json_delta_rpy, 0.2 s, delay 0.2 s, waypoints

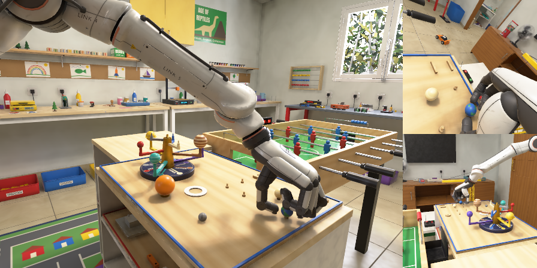R 759 -368 795, 1 0 -100, 61 -80 0, 21, tips 24 37 155, 24 97 156, 9 62 106, -14 57 94, -30 55 84. Base. Camera 292 -677 1101, 56 80 -21, 82 -57 2

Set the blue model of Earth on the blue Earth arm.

{"arm": {"position": {"x": 0.1, "y": 0.0, "z": 0.0}, "rotation": {"roll": 0.4, "pitch": 0.2, "yaw": -0.2}, "grip": 0.10, "thumb": {"thumb_x": 0.0, "thumb_y": 5.0, "thumb_z": 0.0}, "index": {"index_x": 0.0, "index_y": -5.0, "index_z": 0.0}, "middle": {"middle_x": 0.0, "middle_y": 0.1, "middle_z": -0.8}, "ring": {"ring_x": -0.1, "ring_y": 0.0, "ring_z": -0.5}, "little": {"little_x": -0.6, "little_y": 1.2, "little_z": -1.1}}, "base": {"forward": -0.2, "left": 0.5, "turn_left": 0.0}}
